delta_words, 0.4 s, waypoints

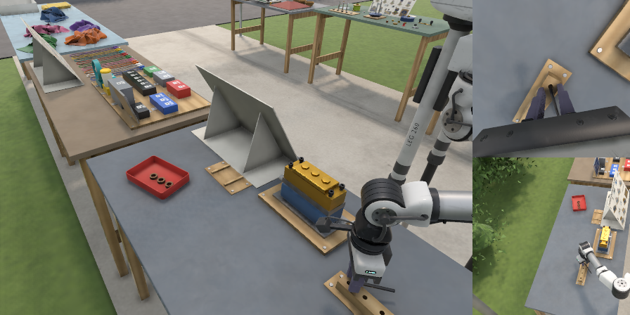R 250 595 391, 0 100 0, 18 0 98, 24. Base. Camera 639, 0 58 82, 100 0 0

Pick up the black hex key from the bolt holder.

R right 1 down 1 away 1 tipaway 0 close 24 B500500500
